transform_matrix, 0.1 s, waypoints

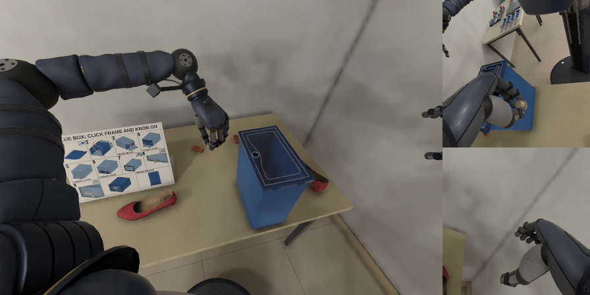R 567 -300 455, 63 16 -76, 74 19 65, 79, tips 15 0 124, 21 94 125, 4 94 126, -13 94 122, -28 95 107. L 444 200 352, 0 0 -100, 39 92 0, 7, tips 15 -35 124, 21 -60 126, 4 -54 124, -12 -52 121, -27 -54 109. Base. Head 23 45. Camera 125 31 695, 65 27 -71, 38 -92 0
right matrix: -0.255 0.738 0.625 0.567 0.967 0.194 0.165 -0.300 0.000 0.647 -0.763 0.455; gripper: 0.079; thumb: 0.015 0.000 0.124; index: 0.021 0.094 0.125; middle: 0.004 0.094 0.126; ring: -0.013 0.094 0.122; little: -0.028 0.095 0.107
left matrix: -0.922 0.388 -0.002 0.444 0.388 0.922 0.001 0.200 0.002 0.000 -1.000 0.352; gripper: 0.007; thumb: 0.015 -0.035 0.124; index: 0.021 -0.060 0.126; middle: 0.004 -0.054 0.124; ring: -0.012 -0.052 0.121; little: -0.027 -0.054 0.109
base: 0.000 0.000 0.000
head: 0.393 0.786

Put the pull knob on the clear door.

right matrix: -0.256 0.743 0.619 0.567 0.967 0.195 0.166 -0.301 0.003 0.641 -0.768 0.453; little: -0.028 0.095 0.108
left matrix: -0.914 0.407 0.001 0.457 0.407 0.914 0.001 0.173 0.000 0.001 -1.000 0.360; gripper: 0.000; thumb: 0.017 -0.047 0.119; index: 0.021 -0.049 0.122; middle: 0.004 -0.052 0.123; ring: -0.012 -0.053 0.121
head: 0.391 0.786
